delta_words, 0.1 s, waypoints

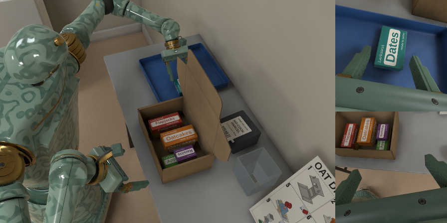R -97 760 402, 56 72 41, 60 0 -80, 110. L 55 956 942, 23 68 -70, -95 -1 -31, 67. Base. Camera 1005, 0 79 62, 100 0 0

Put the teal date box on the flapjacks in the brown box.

R right 0 L right 4 down 12 near 13 tipaway 0 B500500500
